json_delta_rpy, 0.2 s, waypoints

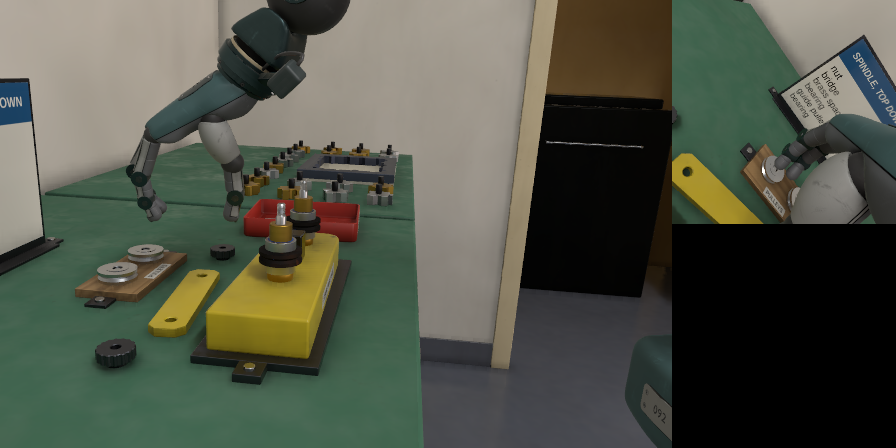R 558 -227 106, -4 -16 -99, 98 -22 0, 60, tips 15 8 124, 24 83 125, 7 84 125. Camera 521 344 245, -19 -95 -26, -98 18 4

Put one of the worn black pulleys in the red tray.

{"arm": {"position": {"x": -22.2, "y": 12.1, "z": 29.5}, "rotation": {"roll": 2.3, "pitch": -0.6, "yaw": -3.3}, "grip": 0.56, "thumb": {"thumb_x": 0.0, "thumb_y": 2.9, "thumb_z": 0.0}, "index": {"index_x": 0.0, "index_y": -2.1, "index_z": 0.1}, "middle": {"middle_x": 0.0, "middle_y": -2.4, "middle_z": 0.2}}}
